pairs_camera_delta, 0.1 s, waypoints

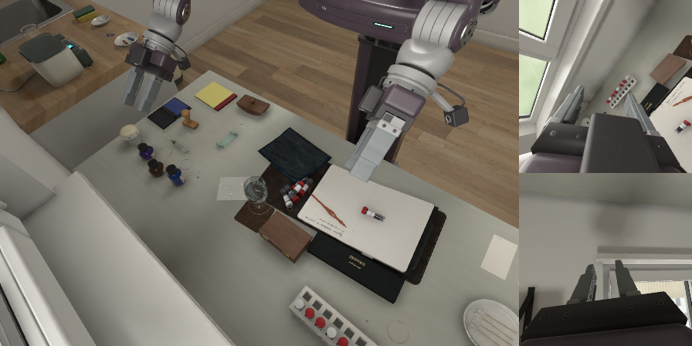R -277 -157 668, -39 91 11, 87 41 -27, 36. L 154 -9 462, -45 86 23, 21 -15 97, 76. Camera 768, -14 -57 -81

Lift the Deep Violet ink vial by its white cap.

R: position x=+23 y=+8 z=-36 rotation rx=-4.5 ry=-34.9 rz=-8.6 | L: position x=-45 y=-14 z=-4 rotation rx=+12.2 ry=-24.4 rz=-5.8
